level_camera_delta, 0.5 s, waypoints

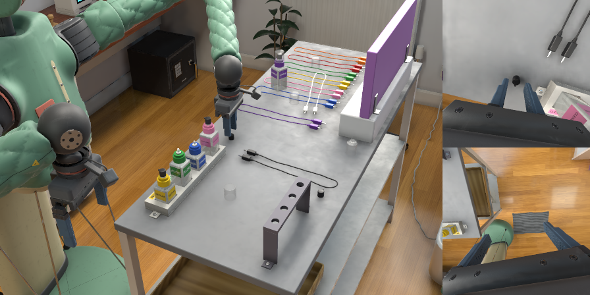R -289 711 783, 0 100 0, -32 0 -95, 110. L -13 960 1456, 0 100 0, -41 0 -91, 33. Base. Camera 998, -3 58 82, 100 4 0

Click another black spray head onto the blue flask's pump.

R500500500500500500500 L501518500 B500500500
